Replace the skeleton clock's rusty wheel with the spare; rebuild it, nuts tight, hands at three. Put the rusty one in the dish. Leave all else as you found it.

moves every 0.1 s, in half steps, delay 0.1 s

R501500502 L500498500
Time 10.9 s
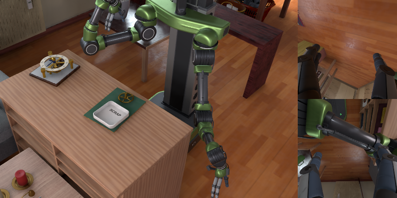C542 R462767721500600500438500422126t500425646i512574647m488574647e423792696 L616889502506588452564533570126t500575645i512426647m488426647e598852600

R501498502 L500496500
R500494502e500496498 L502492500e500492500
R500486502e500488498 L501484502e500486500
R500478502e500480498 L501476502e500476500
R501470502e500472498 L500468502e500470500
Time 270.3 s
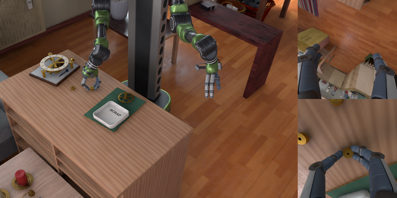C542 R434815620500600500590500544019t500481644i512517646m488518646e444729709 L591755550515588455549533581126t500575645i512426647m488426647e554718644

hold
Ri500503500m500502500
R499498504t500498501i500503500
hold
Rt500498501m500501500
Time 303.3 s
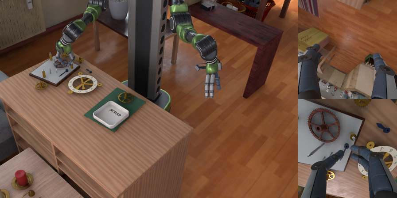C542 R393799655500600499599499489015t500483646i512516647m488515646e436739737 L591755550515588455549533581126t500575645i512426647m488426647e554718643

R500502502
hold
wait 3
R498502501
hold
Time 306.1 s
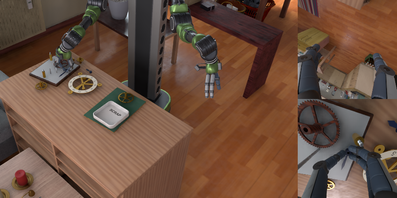C542 R392810655501600500599499486005t500488645i512511647m488511646e435738734 L591755550515588455549533581126t500575645i512426647m488426647e554718643

hold
Ri500494498
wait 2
R501488504
R500472500500498498500
R498462483500492500500
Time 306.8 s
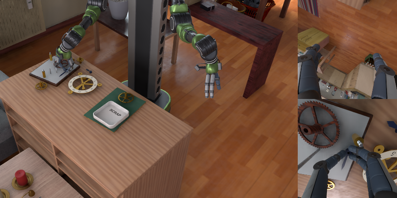C542 R392810655501600500599499486005t500488645i512511647m488511646e435738734 L591755550515588455549533581126t500575645i512426647m488426647e554718643

R496466466500486500500
R496478439500476500500
R492490418500468500500
R490498401500460500500
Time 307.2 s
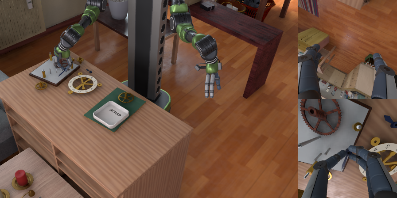C542 R391804648501600501600499496005t500489645i512511647m488511646e434737730 L591754550515588454549533581126t500575645i512426647m488426647e554718643

R489500395498458500500
R489500395498458500500
R491502399498460500500
R493506414498466500500
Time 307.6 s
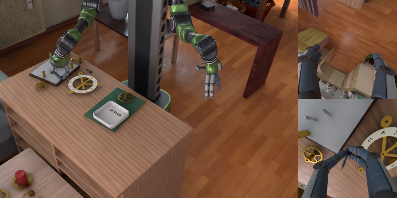C542 R390804628501600501598499522005t500489645i512511647m488511646e430732716 L591755550515588455549533581126t500575645i512426647m488426647e554718643

R495516433498472500500
R497536460498482500500
R498550481
R499548498
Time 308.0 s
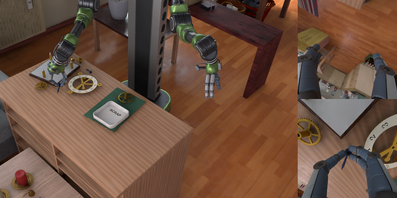C542 R389809617501600502593498537005t500489645i512511647m488511646e427724702 L591755550515588455549533581126t500575645i512426647m488426647e554718644

R498534501t500505498i500495498m500496498
R499516504t500502499i500498499m500499499
R499506504t500499500i500501500m500501500
Rt500497500i500502500m500502500
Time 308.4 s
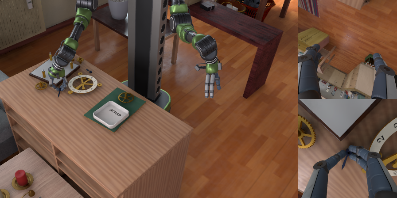C542 R389815616501600501593499538006t500488645i512512647m488511646e425720697 L591754550515588455549533581126t500575645i512426647m488426647e554718644

Rt500496500i500504500m500503500
Rt500495500i500505500m500504500
Rt500492501i500508500m500507500
Rt500491501i500508500m500508500
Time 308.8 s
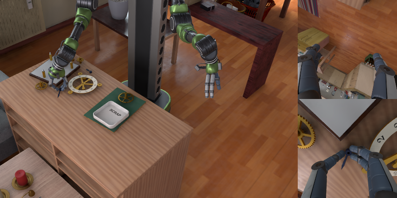C542 R389815616501600501593499538012t500485644i512515646m488514646e425720697 L591755550515588455549533581126t500575645i512426647m488426647e554718644

Rt500492501m500507500
Rt500493501i500502500m500502500
Rt500496501i500499500
Rt500501500m500498500
Rt500505499i500496499m500496499
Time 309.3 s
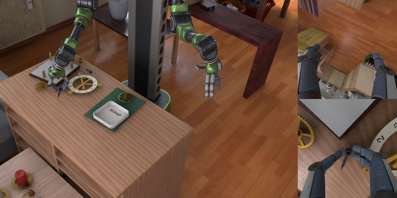C542 R389815616501600501593499538024t500479645i512520646m488520646e425720697 L591755550515588455549533581126t500575645i512426647m488426647e554718644

Rt500507499i500495499m500495499
hold
Rt500505499i500497499m500497499
Rt500491502i500506501m500506501
